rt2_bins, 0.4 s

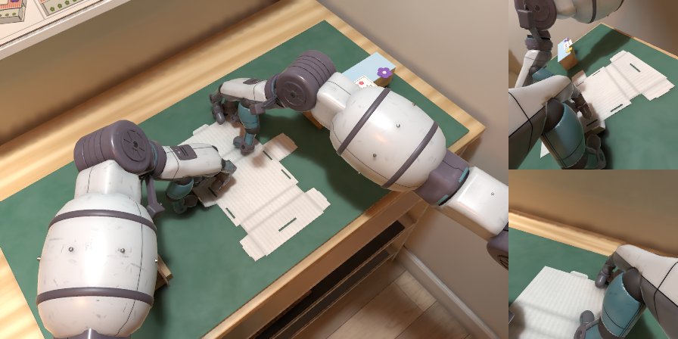R 810 -113 810, 4 34 -94, 100 -3 3, 34, tips 30 18 133, 25 89 135, 9 54 93. L 707 21 824, 0 1 -100, -1 100 1, 19, tips 24 -31 133, 26 -85 135, 9 -54 93. Base. Camera 301 190 1579, 44 -31 -84, -61 -79 -2

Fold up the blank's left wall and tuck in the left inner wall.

0 128 128 128 128 128 128 174 128 128 128 128 128 128 128 128 128 128 107 132 115 127 128 199 128 131 128 127 124 128 128 128 128 128 128 128
